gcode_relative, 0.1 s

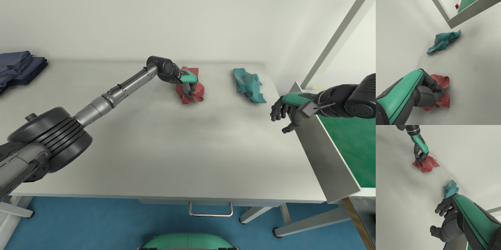R 443 -280 917, 0 0 -100, 96 26 0, 33, tips 15 23 124, 21 70 126, 4 71 125, -13 71 122, -28 73 109. L 662 -3 834, 12 1 -99, -64 76 -7, 0, tips 13 -46 123, 22 -48 125, 3 -51 126, -12 -47 122, -28 -49 110. Base. Head 0 46. Camera 123 0 1313, 62 0 -78, 0 -100 0

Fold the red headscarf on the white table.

T1 G91 G1 X0.0 Y0.0 Z0.0 A0.0 B0.0 C0.0 S32.5
T2 G91 G1 X-6.6 Y3.3 Z8.0 A-0.6 B0.1 C1.3 S0.0
